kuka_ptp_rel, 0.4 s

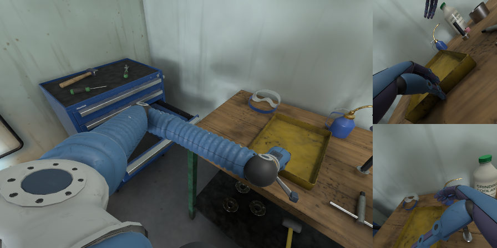R joints 52 42 -37 109 -115 54 -101, 766 -99 1123, 4 89 -45, 99 -9 -9, 116, tips 15 -27 139, 23 111 142, 6 111 142, -11 111 137. L joints 63 44 -84 135 4 -87 83, 593 73 905, 42 -3 -91, -90 8 -42, 12, tips 15 -28 145, 23 -55 142, 6 -56 142, -11 -54 137. Torso joints 391. Head 41 37. Camera 71 57 1450, 58 53 -62, 66 -75 -2

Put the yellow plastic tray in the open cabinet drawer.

L: PTP_REL {A1 -0.07, A2 0.12, A3 -0.01, A4 -0.03, A5 -0.06, A6 0.16, A7 0.00}
L: GRIP(0.0)
L: SET_thumb({thumb_x 0.9, thumb_y -14.9, thumb_z -1.0})
L: SET_index({index_x -1.0, index_y 5.3, index_z -2.9})
L: SET_middle({middle_x 0.0, middle_y 3.7, middle_z -2.2})
L: SET_ring({ring_x 0.0, ring_y 3.9, ring_z 0.0})
